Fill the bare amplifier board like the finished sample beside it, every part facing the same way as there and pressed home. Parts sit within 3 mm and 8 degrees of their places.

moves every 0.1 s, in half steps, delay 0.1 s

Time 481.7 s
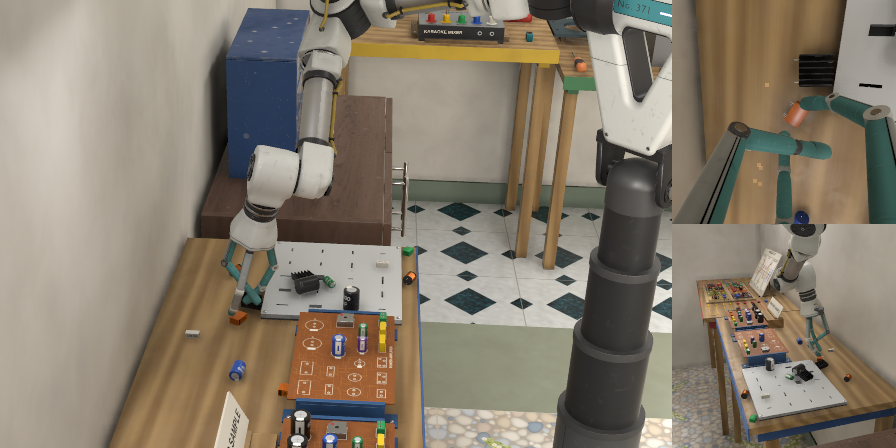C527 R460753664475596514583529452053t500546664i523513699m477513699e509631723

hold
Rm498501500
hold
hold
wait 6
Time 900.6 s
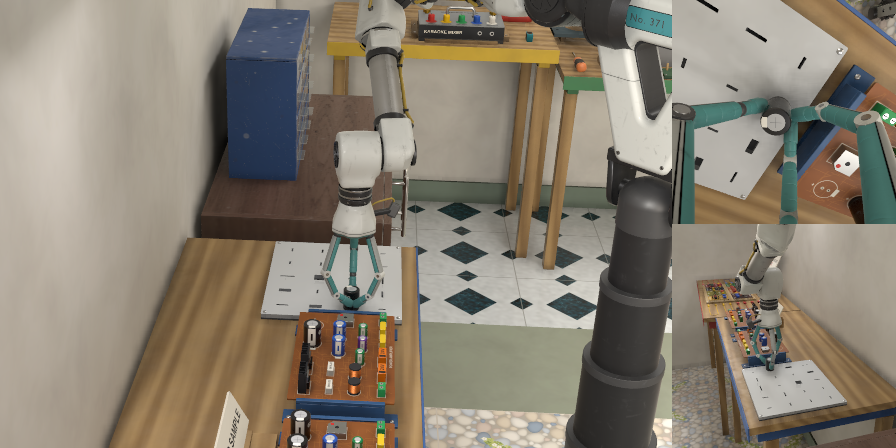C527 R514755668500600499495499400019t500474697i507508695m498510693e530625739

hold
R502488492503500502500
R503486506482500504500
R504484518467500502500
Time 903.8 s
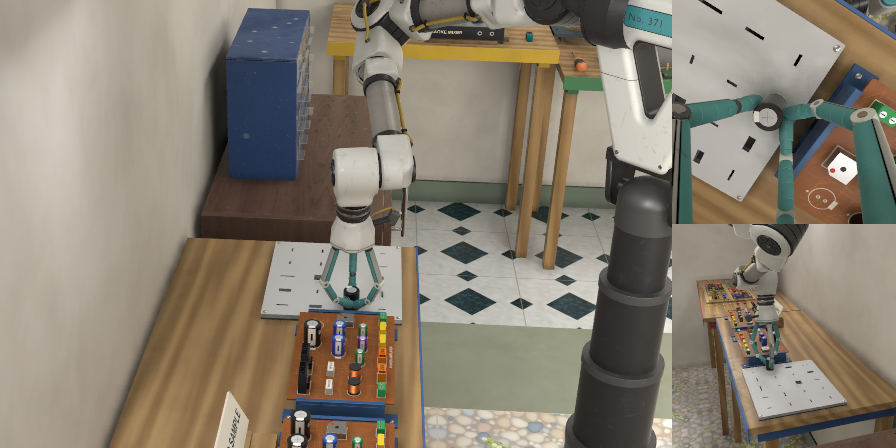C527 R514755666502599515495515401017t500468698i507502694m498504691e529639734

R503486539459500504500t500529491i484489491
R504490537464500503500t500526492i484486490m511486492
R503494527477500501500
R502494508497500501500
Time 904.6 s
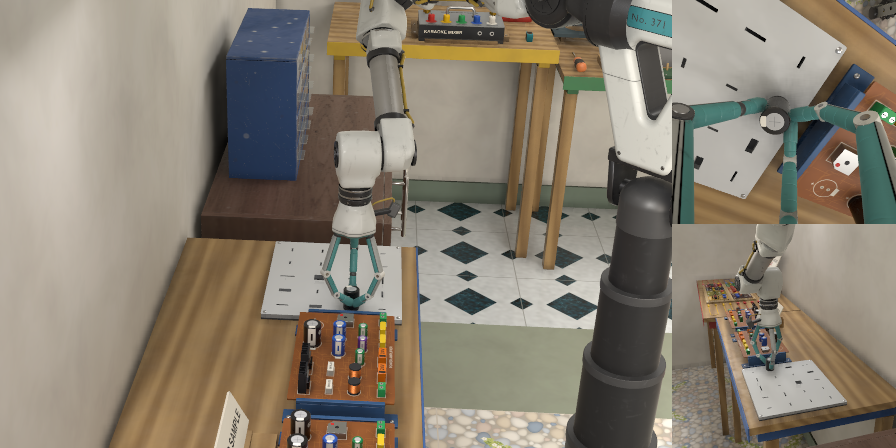C527 R514754668500600500494500400018t500472697i507507694m498509692e530626739

R500486463523498499500
Ri485490492
Ri484489491
R502484480
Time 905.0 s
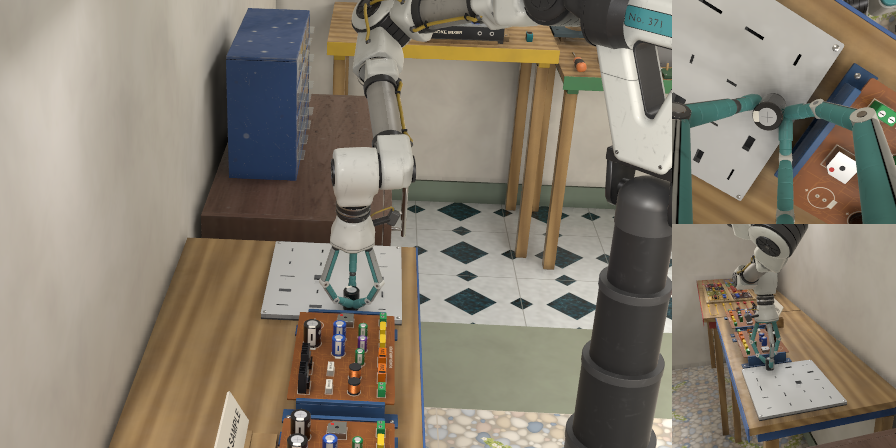C527 R514755666502599516495516401016t500467699i507501694m498503691e529641733

hold
hold
hold
hold
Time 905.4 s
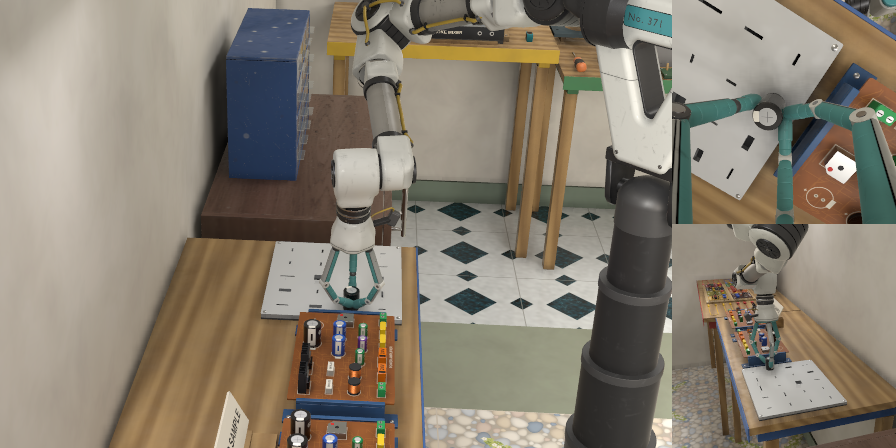C527 R514755666502599517495517402016t500466699i506501693m498503691e529641733

R501484494490496501500
R503484515476492502500
R503486531464486503500
R504490541457484503500t500528492
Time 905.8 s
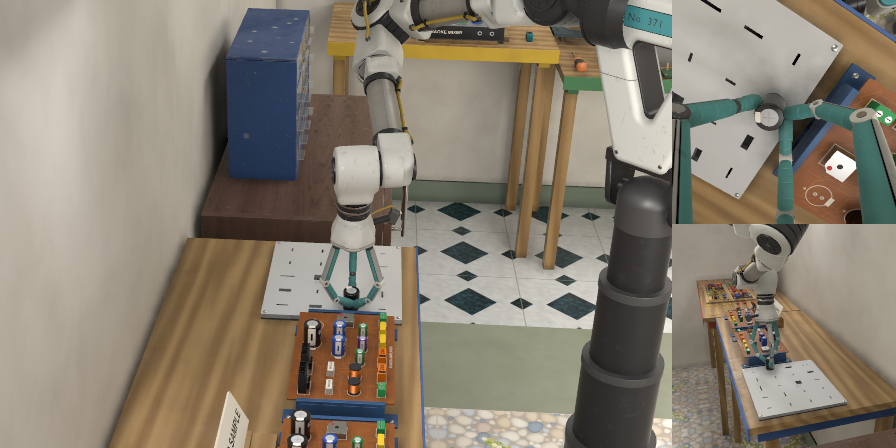C527 R514754666501599512497512401016t500468698i506503694m498504691e529637735

R503494539464482503500t500524493i485484490m513484491
R502496529478480502500t500520494i487481490
R501498514497480501500
R500498496518482501500t500519495
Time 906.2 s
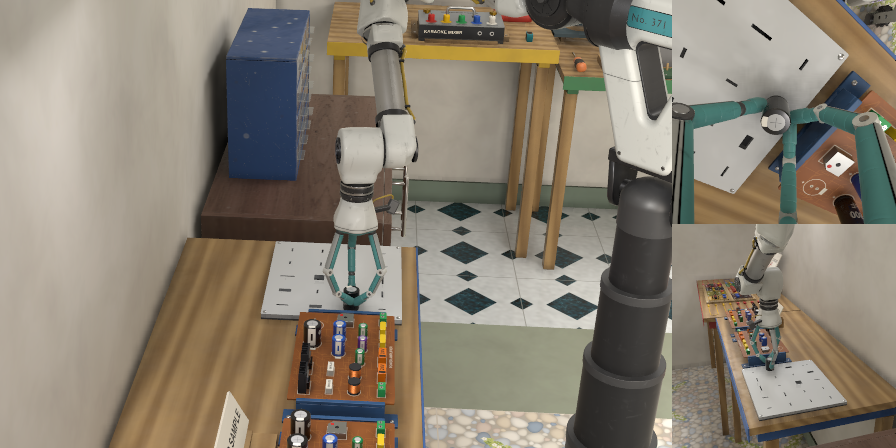C527 R515754668499600491507491401018t500473697i505508694m496509692e530619741

R499496481532482500500i488480490m515481490
R497494469539482499500
R497492469533480498500
R496488475522480498500
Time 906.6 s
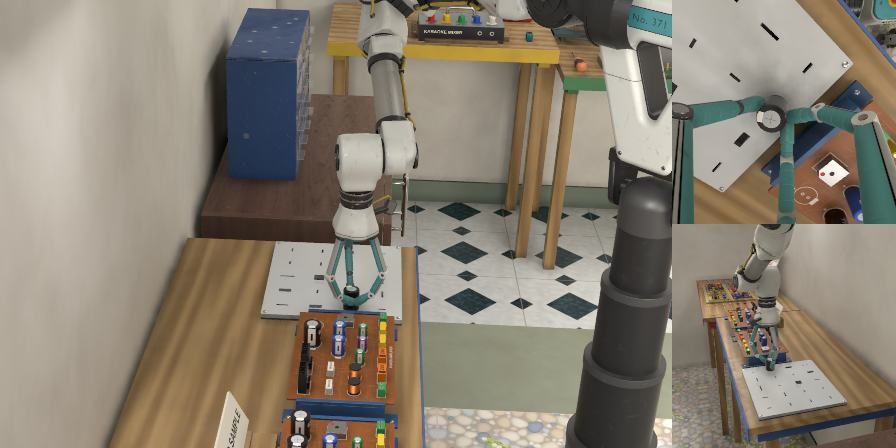C527 R515754667501600504516504401016t500470699i504505693m496506691e530630738

R496486491502482501500i487488492
R495486509483488502500i487487492
R495486525469494503500i486487491
R495490536461496503500
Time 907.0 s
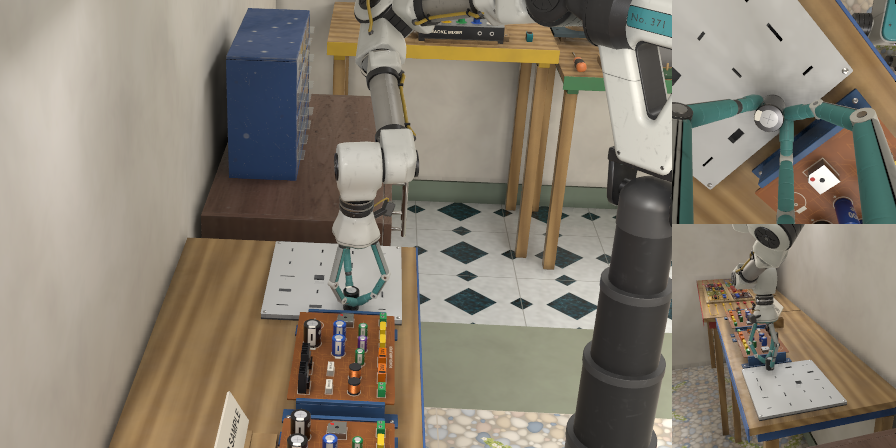C527 R516754666502599510525509404016t500468699i506502693m498505691e530635736

R495492536466498504500t500522494i487484491
R496496528t500520495i487483490
R494496510499498502500t500518495i487481490m514481490
R494496494518498501500t500517495
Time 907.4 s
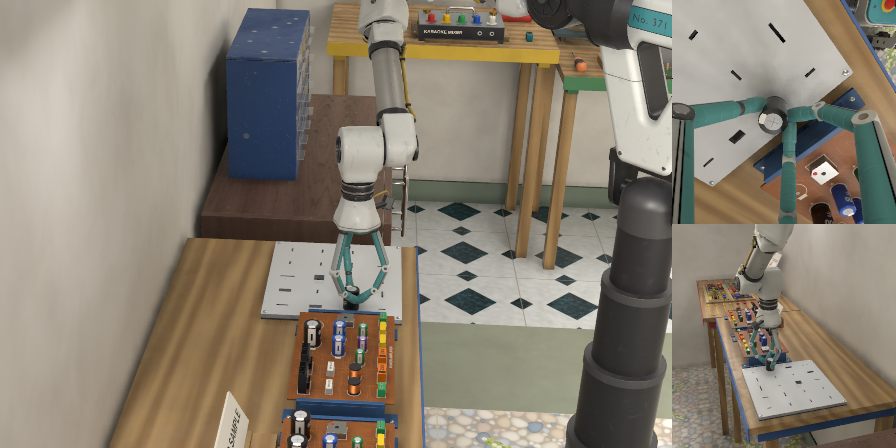C527 R515753668500600490525491404017t500472698i505505694m498508692e530619741

R493494480532498500500
R493492468538498501500
R491490467534498501500
R491488474522498501500t500521494i486486491
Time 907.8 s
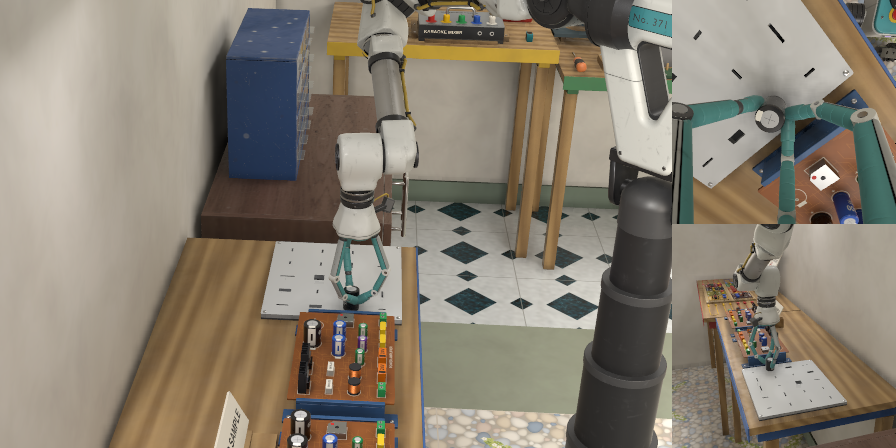C527 R516754667501600504525504403016t500469699i506501693m499505690e530630738

R492488491502498504500t500522494i486486491
R494486510484498505500
R493486528469498506500
R494490538460498505500
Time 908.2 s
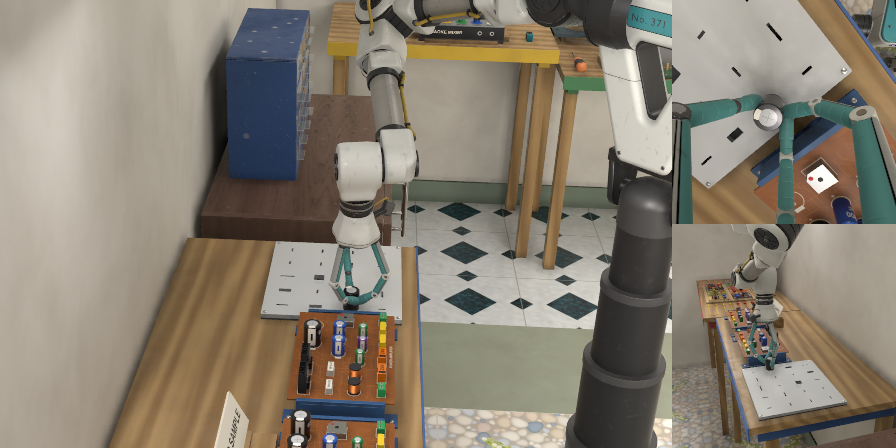C527 R516754666502599510525509404016t500467699i508499693m501503690e530635736

R494492538466498504500
R495496529
hold
R494496515499498502500
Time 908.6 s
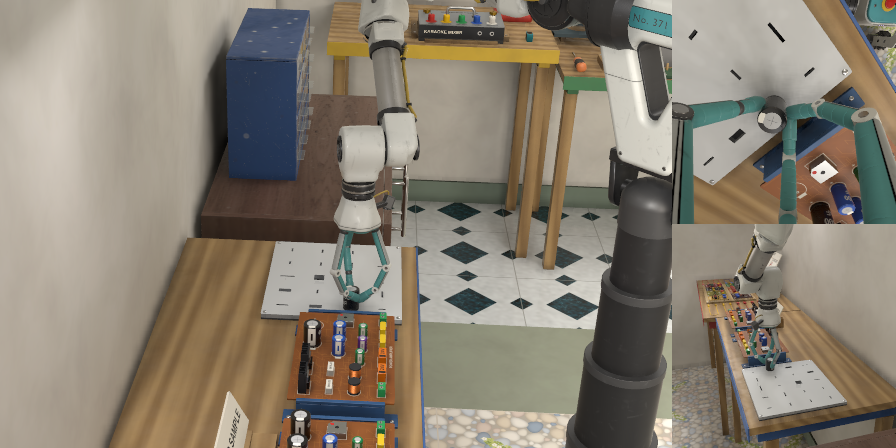C527 R516753668500600490525491404017t500471698i508503694m502506690e530618741

R494496515t500517495
hold
R494496515i484482489
hold
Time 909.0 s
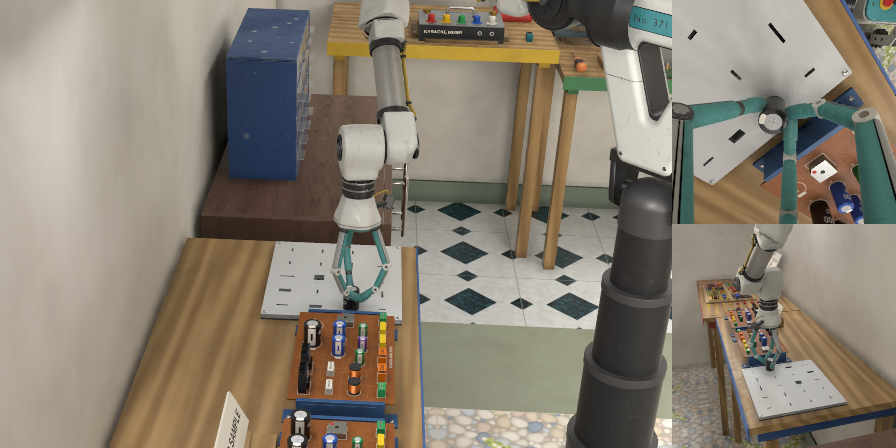C527 R516753668500599489526490404017t500472698i508503694m502507690e530617741

hold
Rt500484500i509505500m488507504
Rt500478501i511506498m485509503
Rt500474502i509505497m484507503
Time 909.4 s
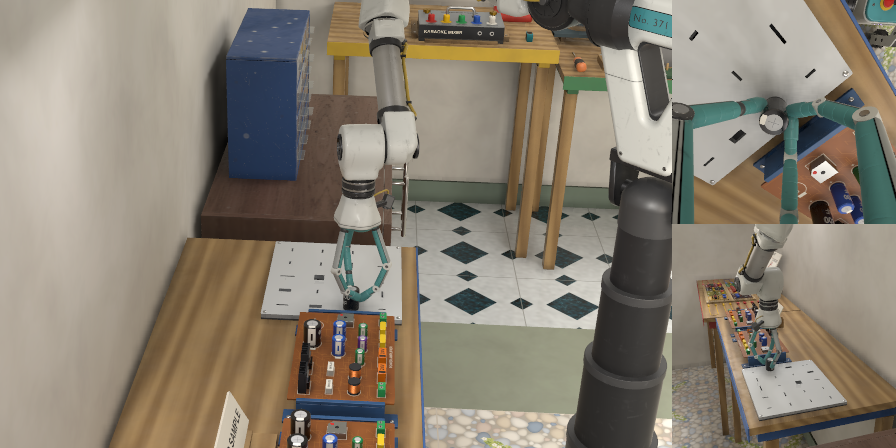C527 R515753669500599489526490404019t500472697i511503694m503508690e530617741

Rt500485500i511507498m481501502
Rt500499500i515509501m480500501
Rt500505499i512507502m482503500
Rt500504501i506504504m486506503
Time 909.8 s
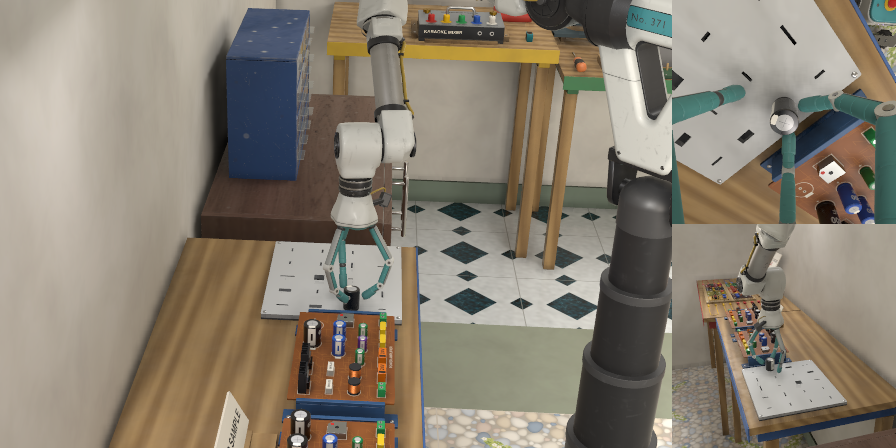C527 R514753671499599490526490404058t500447698i526512692m481516693e530616741

Rt500500501i500502504m495503504
Rt500498501i498501504m500500504
Ri499501503m502498503
Rt500499500m501498502
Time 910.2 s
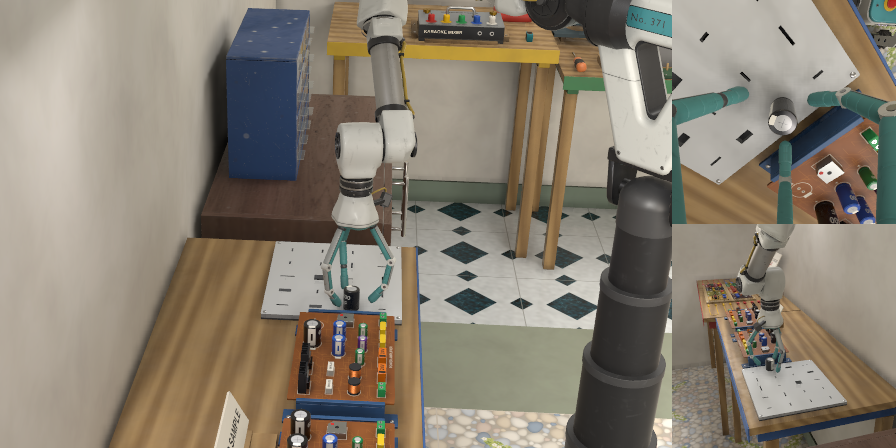C527 R514753670499599490526490404070t500450699i531517697m468520697e530616741

Ri500500502
Rm500499501
hold
R503498499500502500500
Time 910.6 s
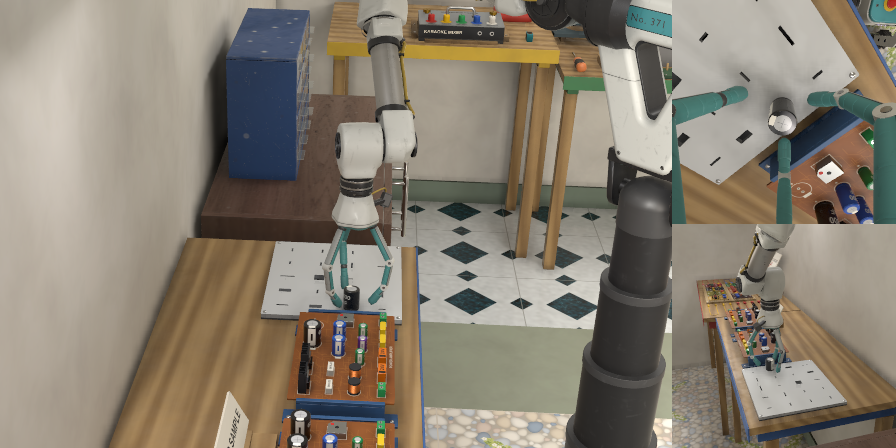C527 R514753670499599490526490404069t500449699i531518700m469518699e530616741

R501498494505518498500
R499500486511536497500
R498502483515548497500
R500504484515548497500
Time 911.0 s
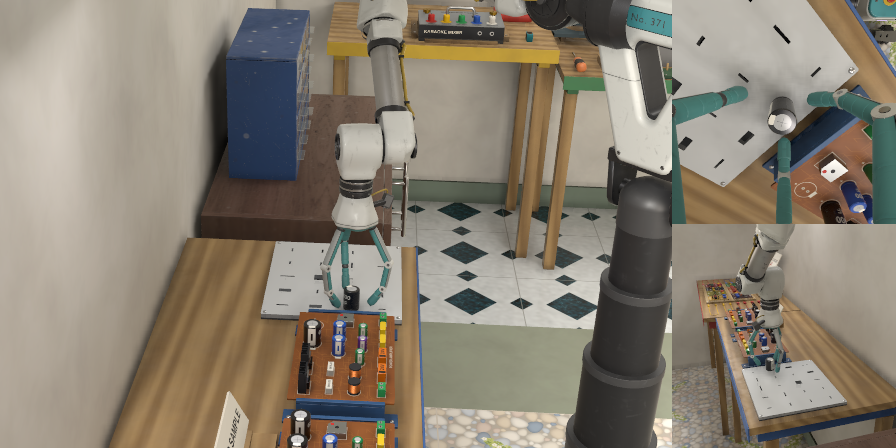C527 R514753670500600492518493402069t500449699i531517700m469518699e530619741

R503504490510534499500
R503504495
R503502499
hold
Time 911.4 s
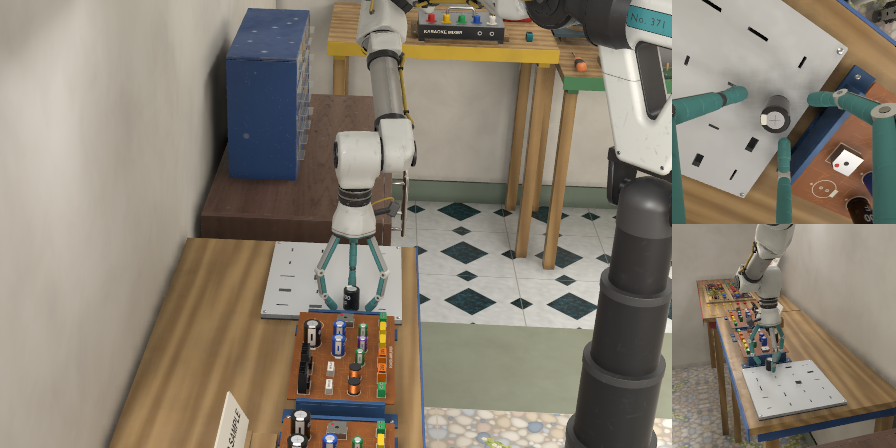C527 R514754668500600499496499400069t500449699i531517700m469518699e530626740

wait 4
R502498501
hold
hold
Rt500518501i486492501m513492501
Ri477487494m522487494
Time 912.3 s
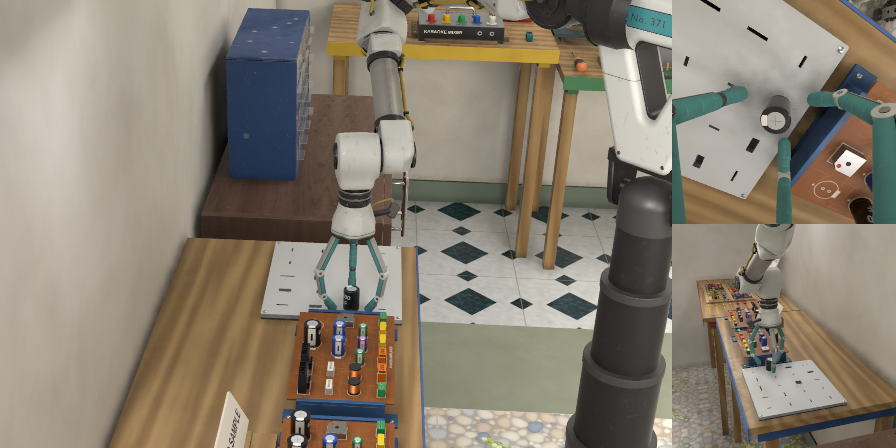C527 R514755668500600499495499400069t500449699i531517700m469518699e530626740

Rt500526496i477487494m522487494
Rt500526494i478488492m522487492
Rt500526493i479488490m521488490
Rt500525492i479488490m520487490
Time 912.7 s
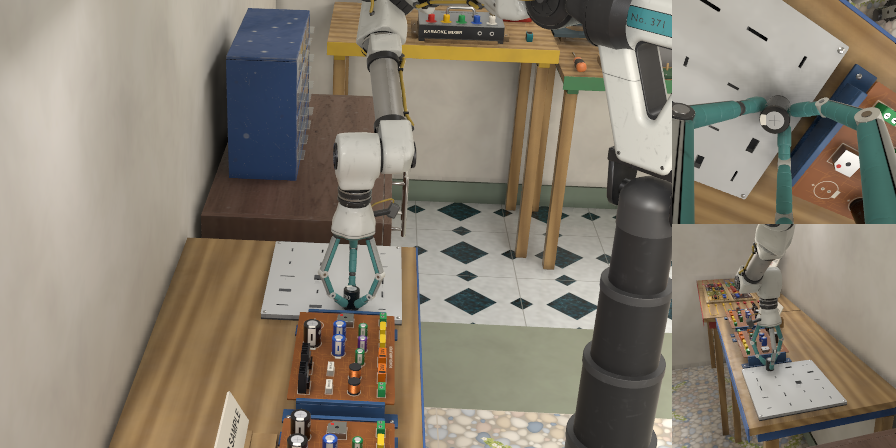C527 R514755668500600499495499400023t500473698i511507696m489507695e530626740

Rt500525492
Rt500524492i480486490m518486490
hold
hold
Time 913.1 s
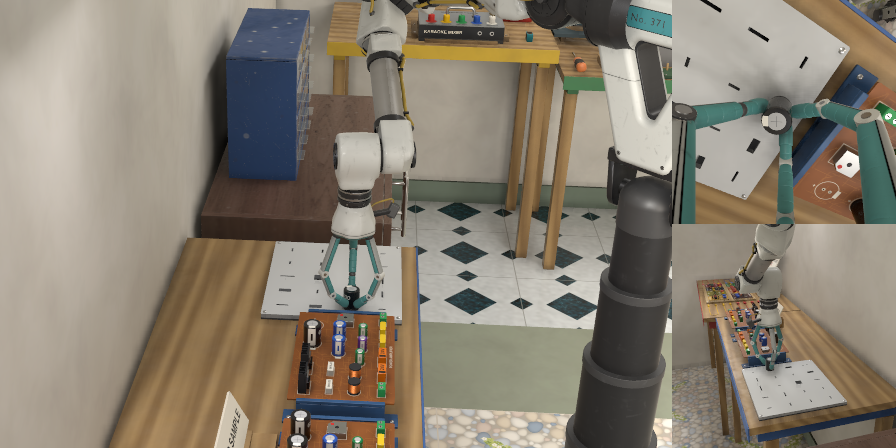C527 R514755669500600499495499400021t500475697i511508696m490508695e530626740

R503494499502500501500t500531499i501499450m498499450
Rt500529502i510503441m489503441
R503490495t500529501i513504449m486504450
R502492488t500523498i510505486m490504489
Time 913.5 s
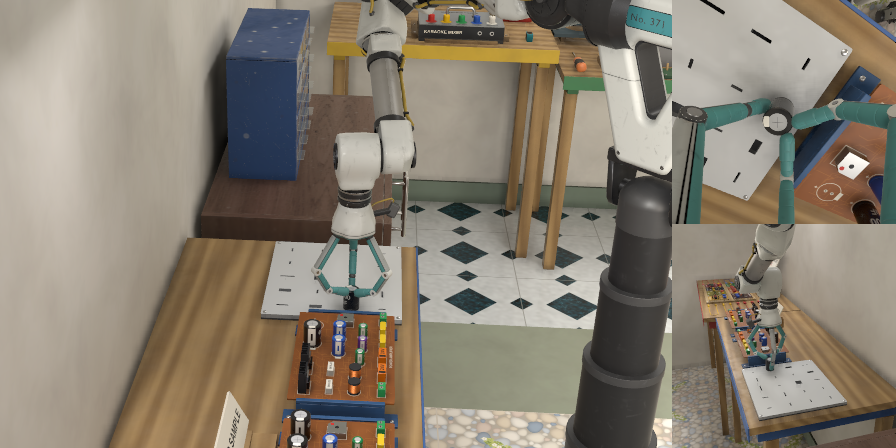C527 R514754670500600501495501400017t500481703i511507655m490507654e530626740

R503494483t500524495i498499504m502499505
Rt500522494i495498506m505498506
R501496482t500525493i494497504m506497504
Rt500526492
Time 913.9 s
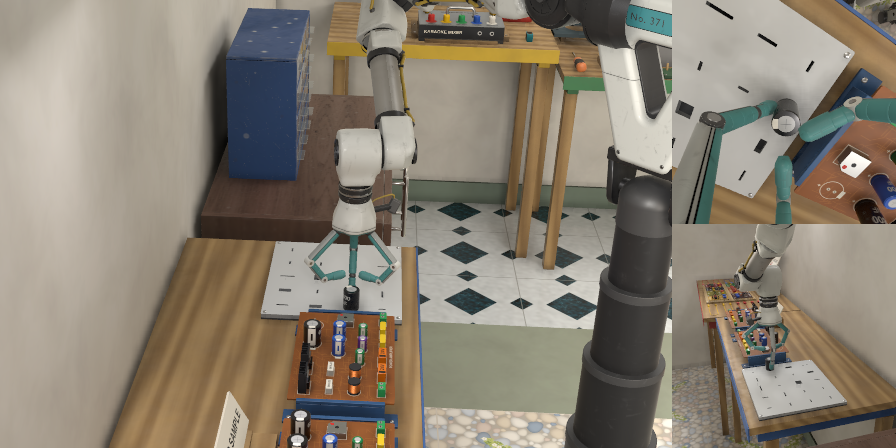C527 R514753671500600502495502400023t500485706i517509644m483509644e530625740

Rt500527491
Rt500528490
Rt500528489
Rt500529489
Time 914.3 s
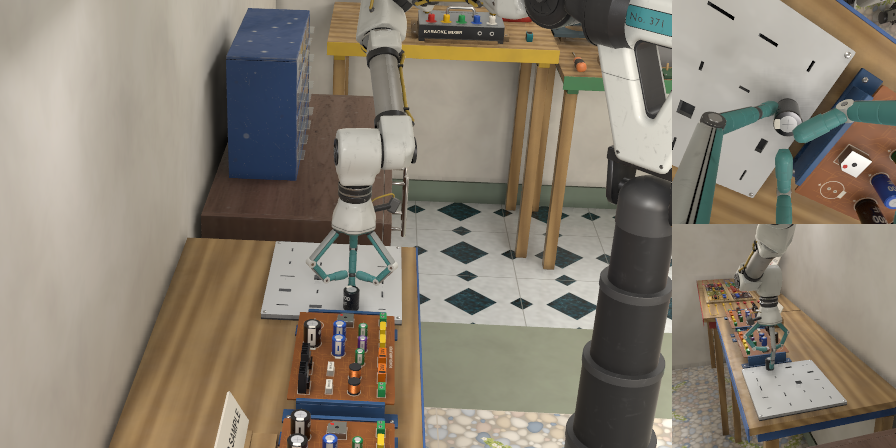C527 R514753671500600502495502400017t500487705i514508645m486508646e530625740

R504498489t500529488
R504496505t500529488
R504490518t500529488
R504482521
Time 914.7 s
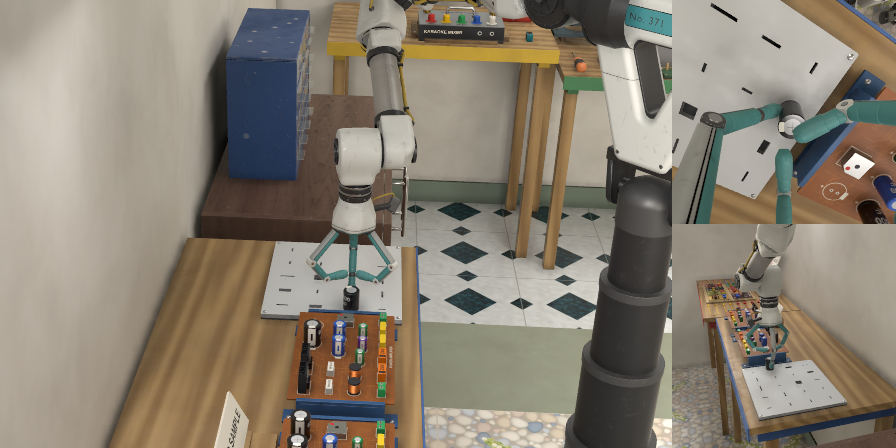C527 R514753672500600502495502400013t500493702i514508645m486508646e530623740

R504468514t500521490
R506458501498500499500
R504458484t500511494
R503466467
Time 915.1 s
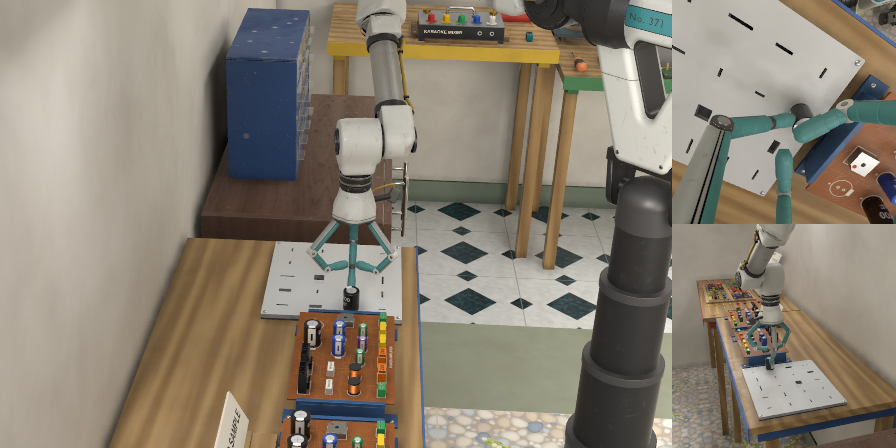C527 R514750676500600501495501400015t500509696i514508645m486508646e530615741

R502480464t500506497
R503492479t500487506
R500496491t500484508
Rt500486506
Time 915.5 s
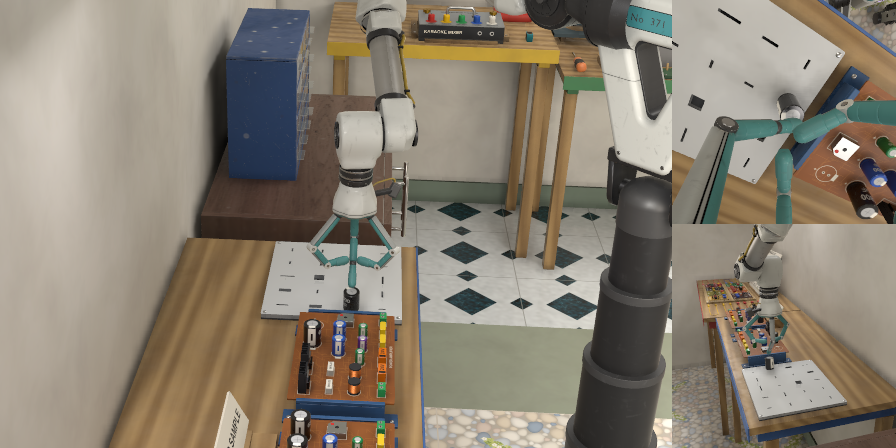C527 R514745671500600500495500400018t500514693i514508645m486508646e530616741

hold
Rt500498501
hold
Rt500496502i501501505m499501504
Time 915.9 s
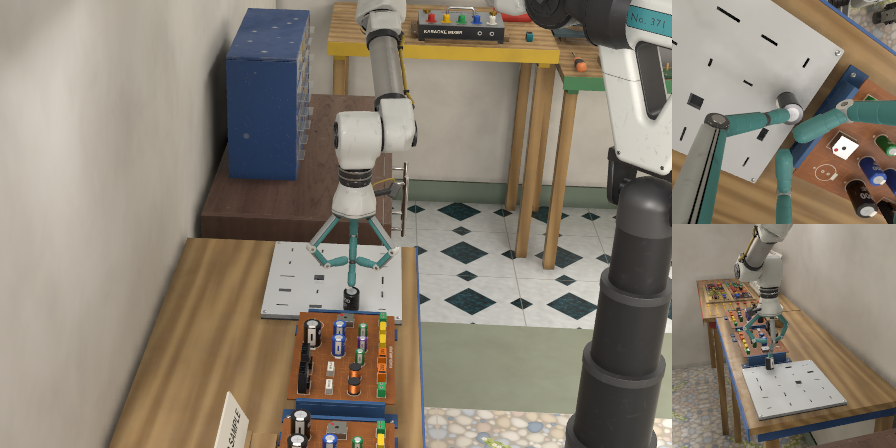C527 R514745671500600500495500400009t500500699i514508645m486508646e530616741

Rt500475506i511506526m489506525
Rt500455508i536521548m464521547
Rt500436503i552530545m448530545
Rt500442497i554531525m446531525
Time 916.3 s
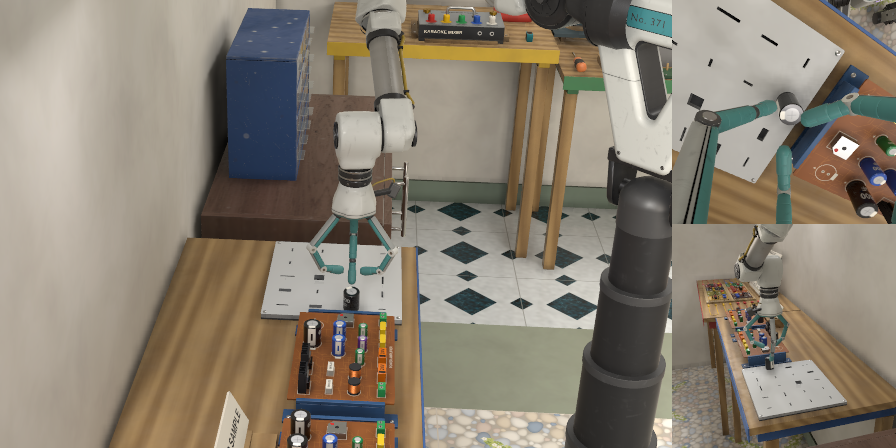C527 R514745671500600500495500400047t500474706i528516675m472516675e530616741

Rt500460494
Rt500473493i515508500m486508500
Rm496502500
hold
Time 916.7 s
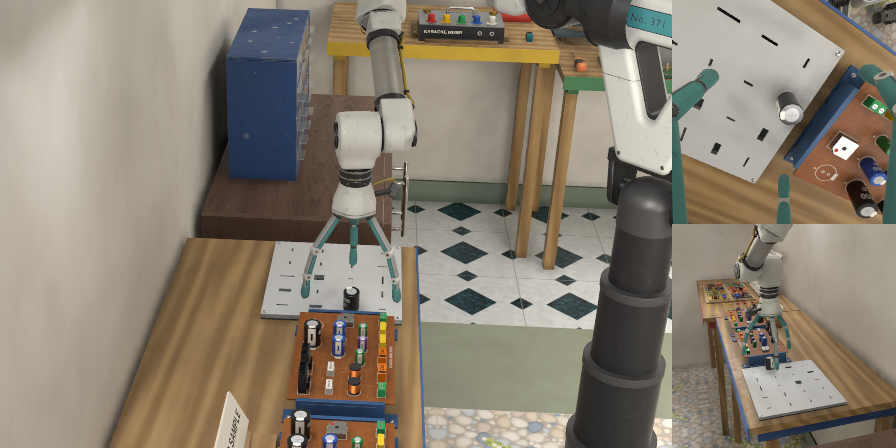C527 R514745671500600500495500400172t500412702i582547700m418547700e530616741

Rt500505499i497499499m504498499
Rt500512502i490495502m510494502
Rt500528506i475486507m525486507
Rt500528505i476486506m524486506
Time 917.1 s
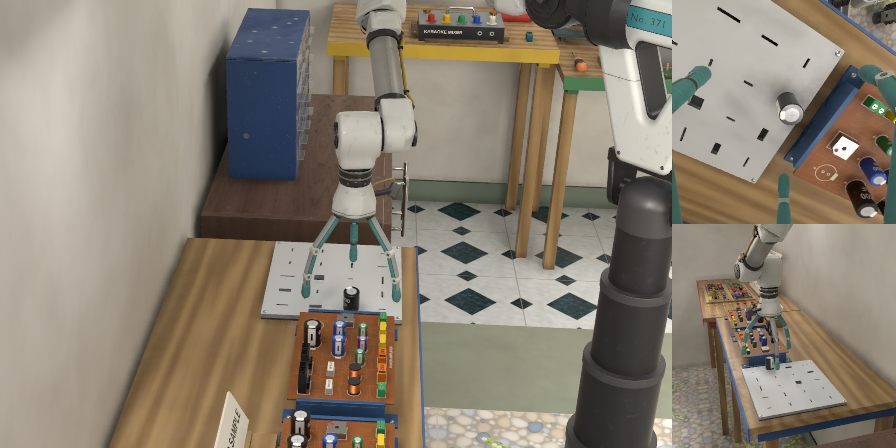C527 R514745671500600500495500400168t500411700i579546700m422545700e530616741

Rt500524503i477487504m523487504
Rt500515499i486492500m514492500
Rt500512498i489494499m511494499
Rt500511498i491495498m509495498
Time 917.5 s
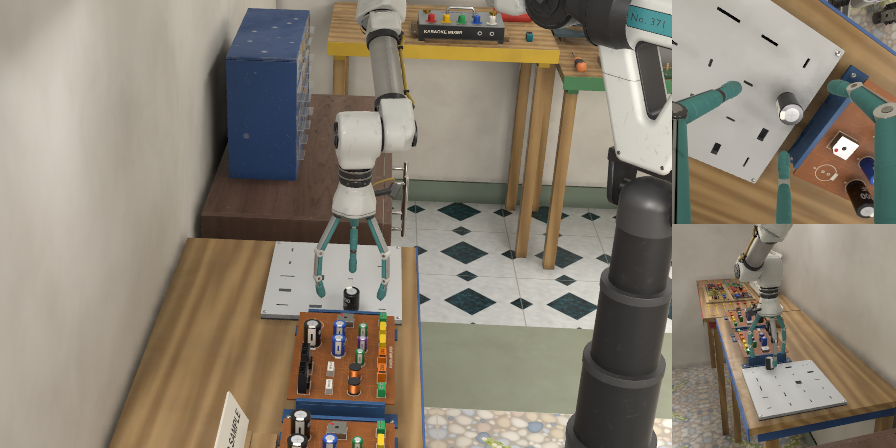C527 R514745671500600500495500400103t500443705i551529706m450529706e530616741

Rt500511497i492495498m508495498
Rt500511497i492495498m508495498
Rt500508497i492495497m508496497
Ri493496497m507496497
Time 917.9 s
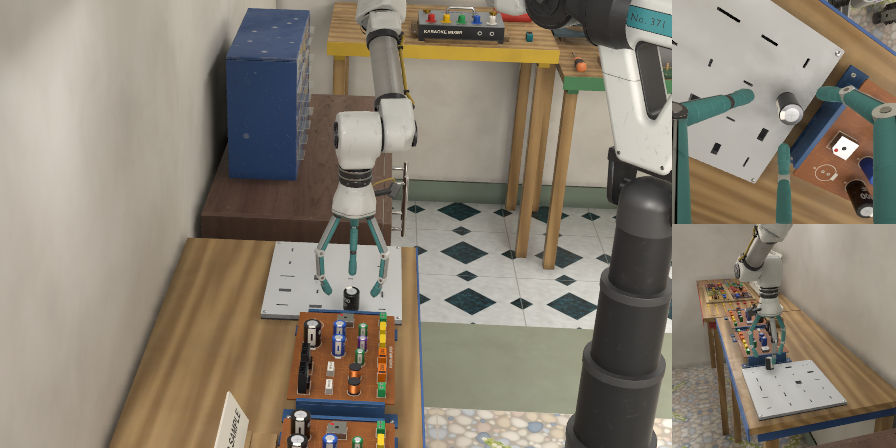C527 R514745671500600500495500400076t500458701i540523703m461522703e530616741

Ri494497497m506497497
Ri497498498m503498498
hold
R504502498
R504512493
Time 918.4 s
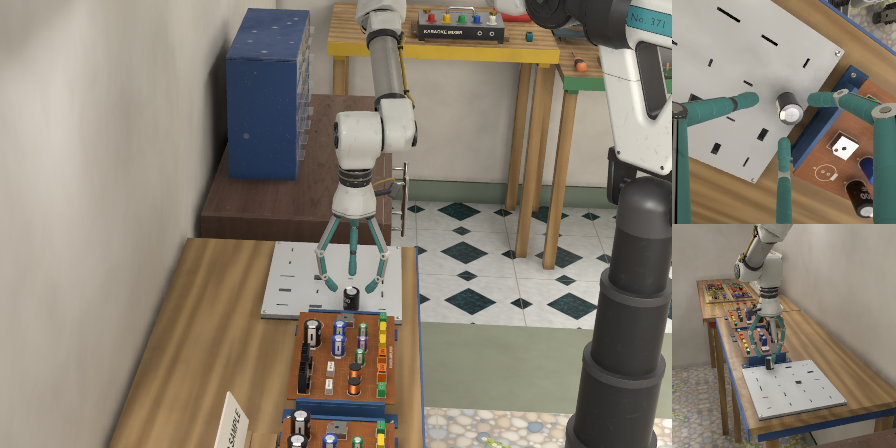C527 R514745671500600500495500400060t500462699i531518699m469518699e530616741

R505524491
R503534495
R501536498
R503532499
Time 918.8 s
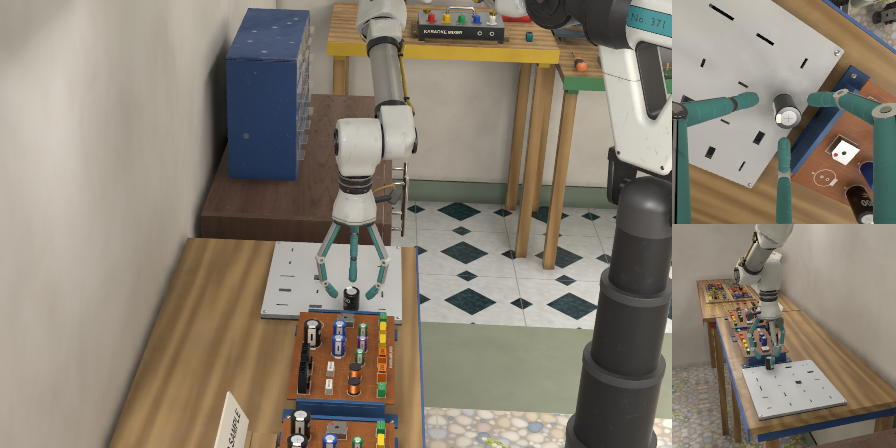C527 R514749670500600500495500400060t500462699i531518699m469518699e530620740

R503522499
hold
hold
R503500499
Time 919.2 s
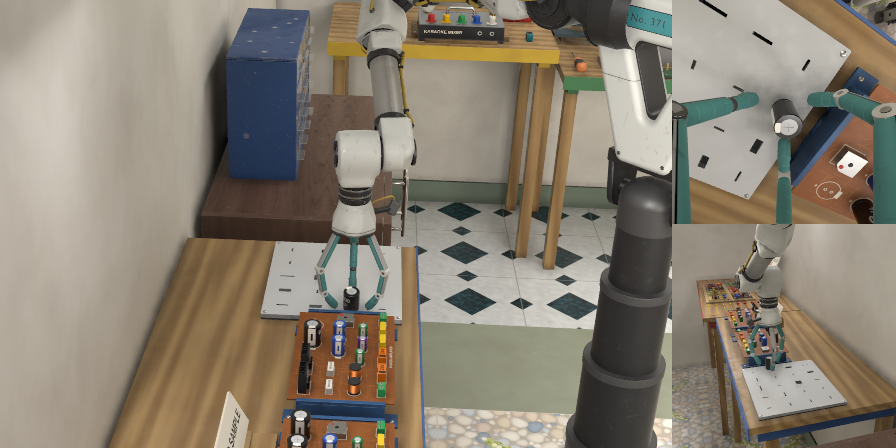C527 R514754670500600500495500400060t500462699i531518699m469518699e530625740

hold
hold
Rt500502500i498499500m502499500
R500496500t500505500i496498500m504498500
Ri496498500
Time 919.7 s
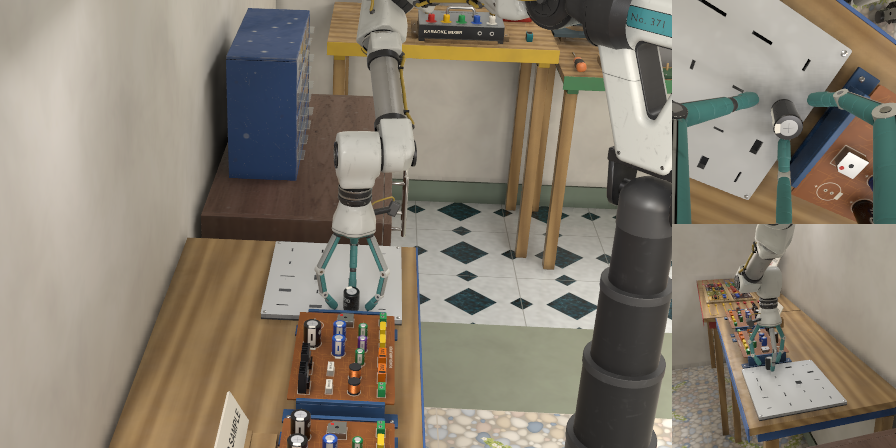C527 R514754670500600500495500400059t500463699i531518699m470518699e530625740

Rt500505500i496498500m504498500
R503498499t500505500i496498500m504498500
Ri496498500m504498500
Rt500504500i496498500m504498500
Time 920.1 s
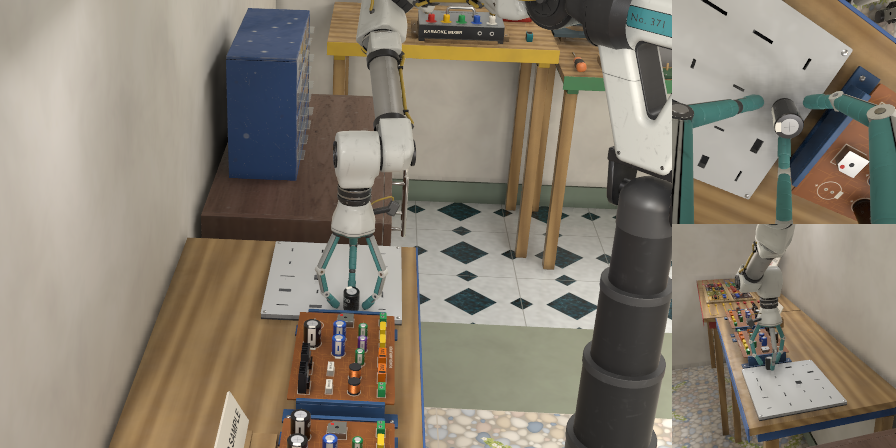C527 R514754670500600500495500400047t500469699i526515699m475515699e530625740

Rt500504500i496497500m504498500
Rt500504500i496497500m504497500
Rt500504500i496498500m504497500
Rt500504500i496498500m504498500
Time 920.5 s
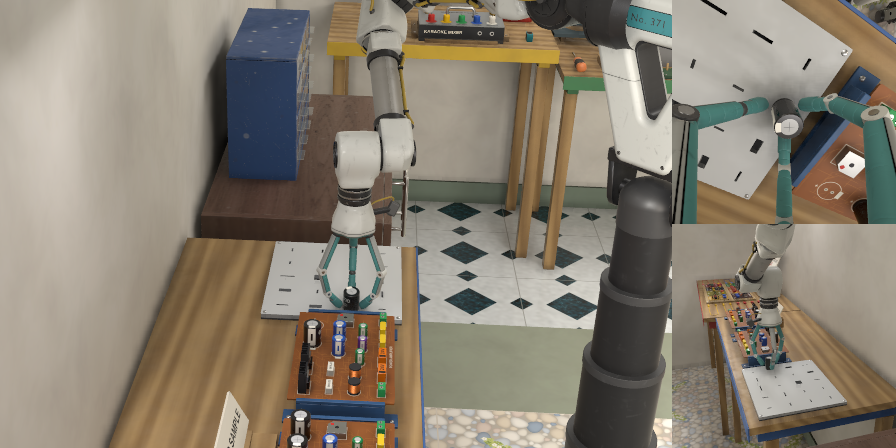C527 R514754670500600500495500400036t500475699i521512699m480512699e530625740

Rt500504500i496498500m504498500
Rt500504500i499500500m504498500
Rt500504500i500500499m499500500
Rt500504501i500500499
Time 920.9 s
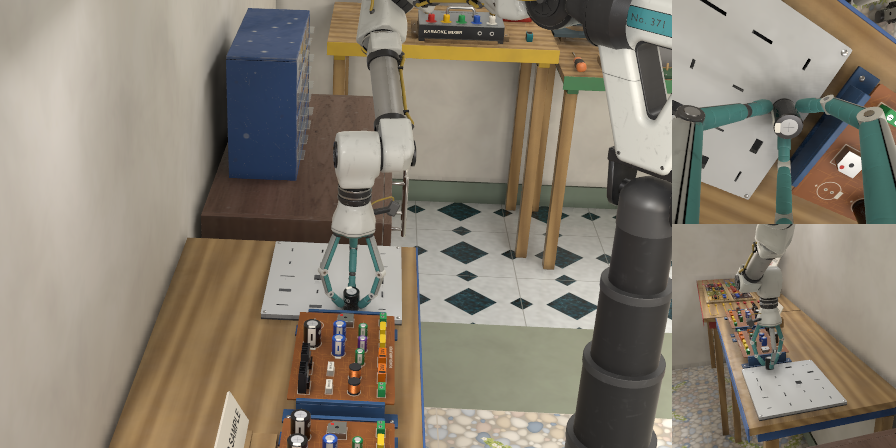C527 R514754670500600500495500400028t500480699i518510700m483510700e530625740

Rt500504500
Rt500510497i486492496m516491495
Rt500523490i469482487m532482486
Rt500524489i469482486m532482485
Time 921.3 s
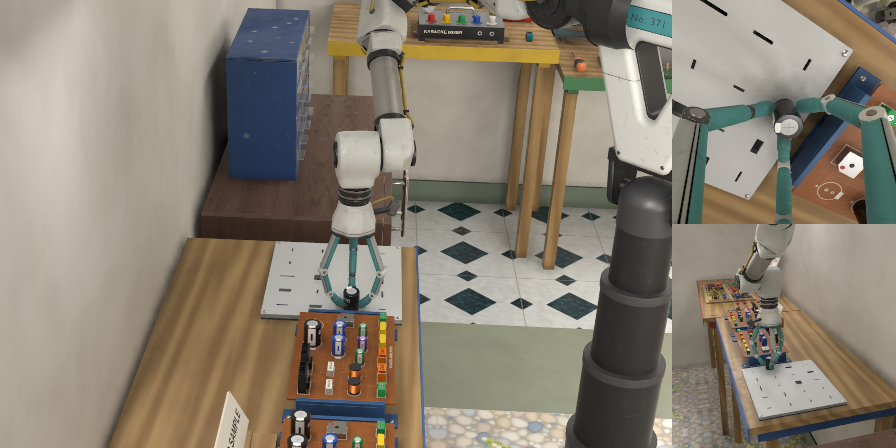C527 R514754670500600500495500400026t500483700i518510699m483510699e530625740

Rt500527488i465480483m537480482
hold
Ri464480483
Ri464479482
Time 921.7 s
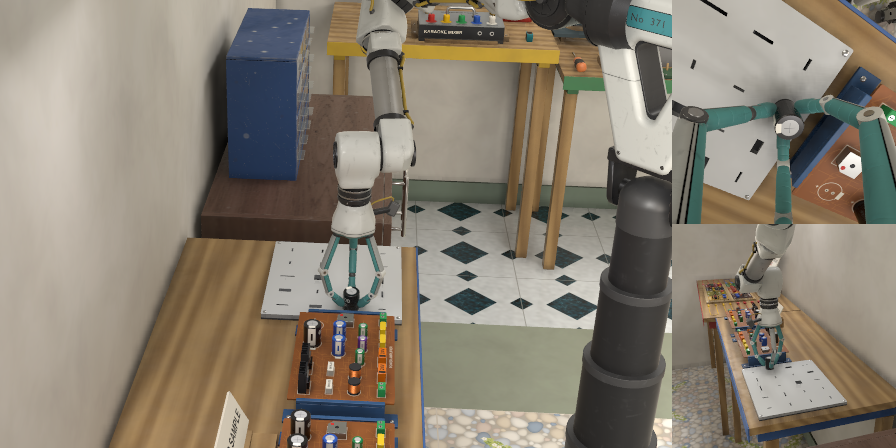C527 R514754670500600500495500400022t500485698i517509699m484508699e530625740

Rt500525490i464480482m536481482
hold
Rm537481482
hold
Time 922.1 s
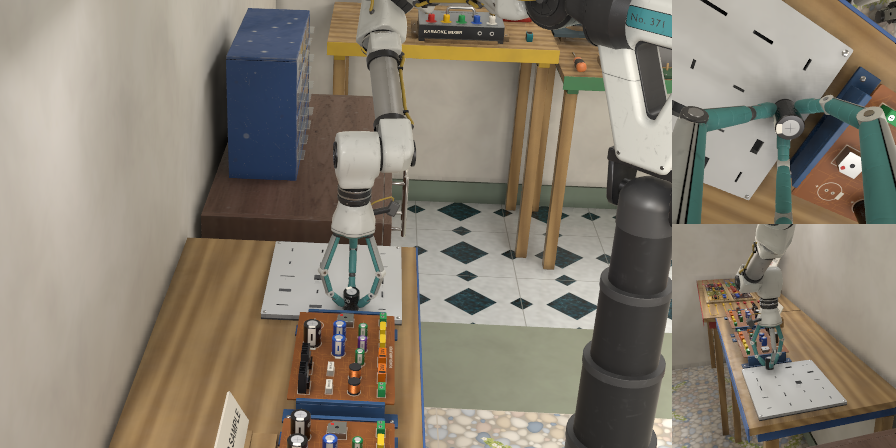C527 R514754670500600500495500400022t500485698i517509699m484508699e530625740

hold
R502492501495500502500
R503482506484500500500i463479482
R504474514474500501500t500528488i459477478m541478478
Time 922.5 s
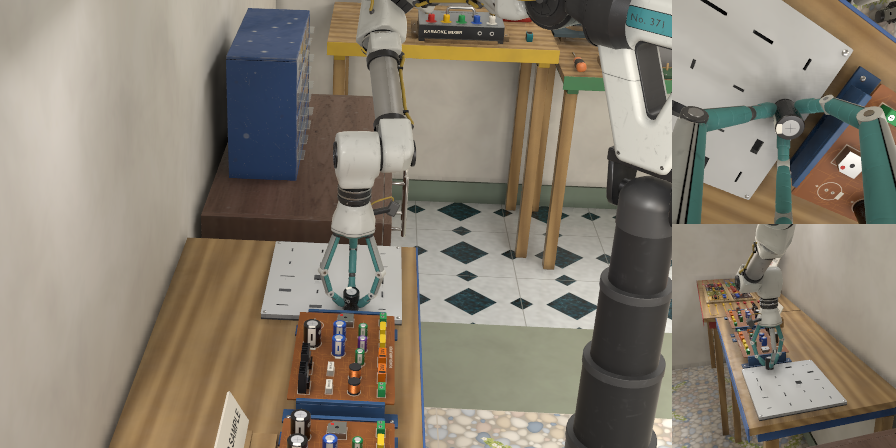C527 R514754670500600500495500400022t500485698i517509699m484508699e530625740

R504470518469500501500t500532486i454474474m546475474
R504476521467500502500t500536482i451471470m550472469
R503482523466500504500t500535483
R504486521470498504500
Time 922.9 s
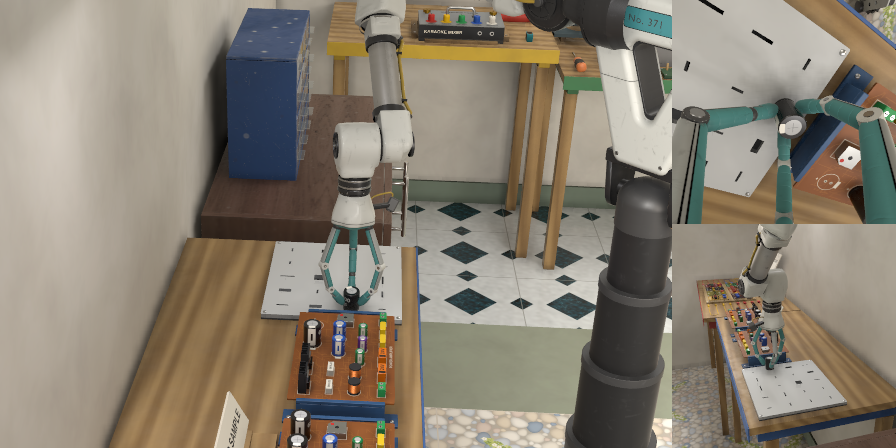C527 R514754671500599484495484401022t500487697i517511700m484509700e530613741

R505486516480498503500
R504484509495500502500
R501482498512500500500
R501480489525500500500
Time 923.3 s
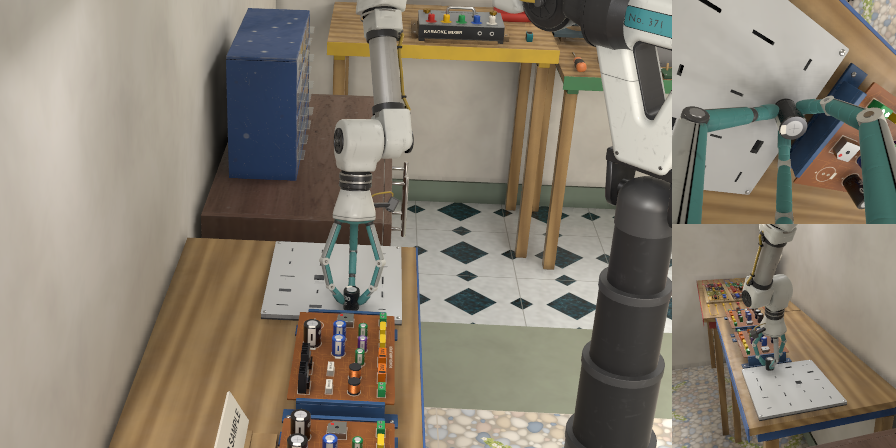C527 R514754672499596472495472404021t500488696i517511700m484510700e531609742

R501480482533500498500
R501480478536500497500
R503482474538498498500
R503482474533498498500
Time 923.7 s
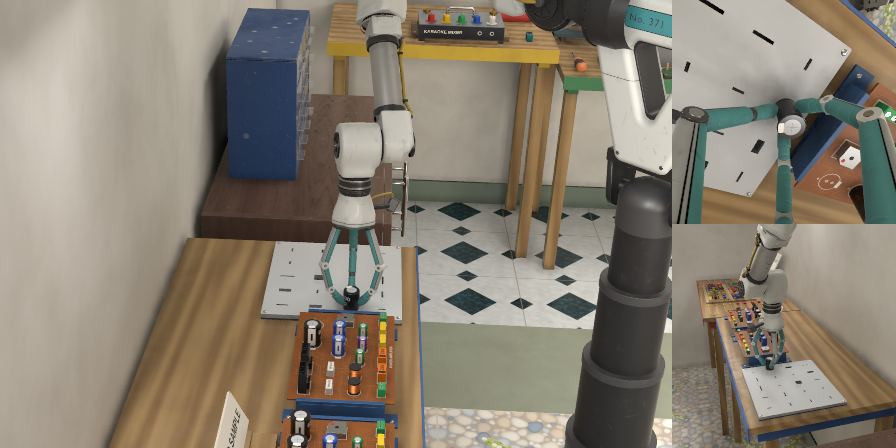C527 R514754671500599488495488401021t500487697i518510699m485509699e530616741

hold
R502484488506500501500
R504484500487500502500
R503484511473500503500
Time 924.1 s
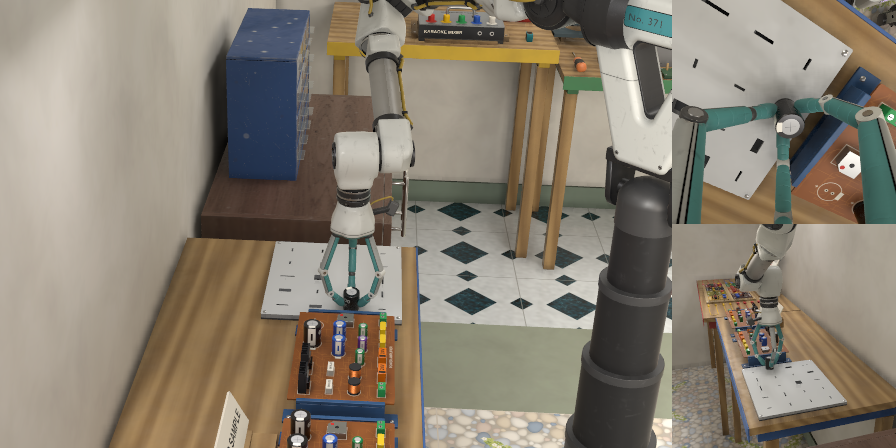C527 R514754670501600503495503400021t500486697i517509699m484508699e531627740

R505484516464500503500
R504486521462500502500
R502486524462500502500
R505488524467500502500
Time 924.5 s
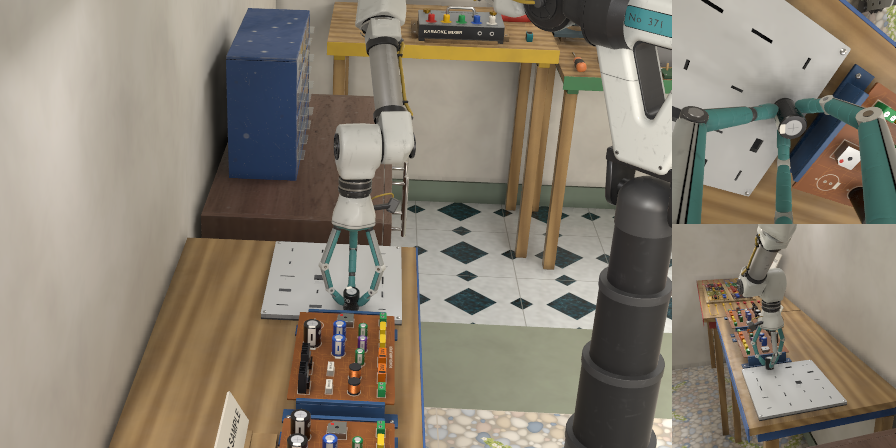C527 R514754670499599485495485401021t500487696i518510699m484508699e530614741

hold
R504486509493500501500
R503484499512500500500
R501482489525500500500
